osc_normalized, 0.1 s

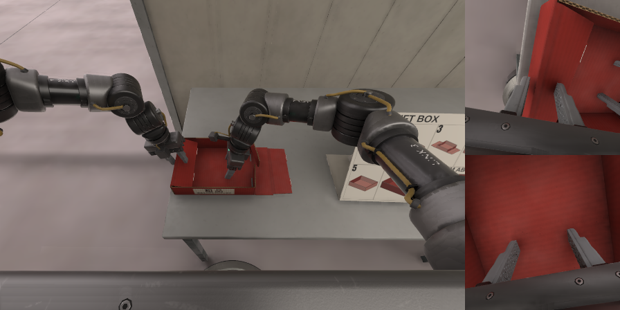R 511 15 817, 0 26 -96, 100 0 0, 72. L 509 188 863, 0 -23 -97, -1 -97 23, 38. Base. Head 0 55. Camera 120 -1 1445, 58 0 -82, 0 -100 0

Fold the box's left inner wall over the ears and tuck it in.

[0.000, 0.000, 0.000, 0.000, 0.000, 0.000, -0.31, -0.002, 0.000, -0.013, 0.032, -0.008, -0.001, 0.42, 0.000, 0.000, 0.000, 0.000, 0.000]
